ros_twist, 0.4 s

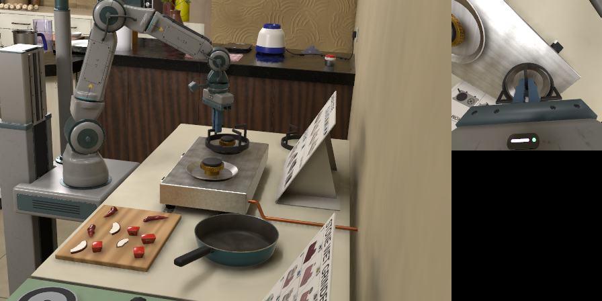R 463 122 165, 1 0 -100, -72 69 -1, 6. Base. Camera 862 -1668 719, -19 93 -32, 98 22 4

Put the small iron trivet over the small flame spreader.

twist: {linear: {x: 0.001, y: 0.000, z: -0.024}, angular: {x: 0.00, y: 0.00, z: 0.00}}
gripper: {position: 0.000}
cmd_vel: {linear: {x: 0.000, y: 0.000}, angular: {z: 0.000}}
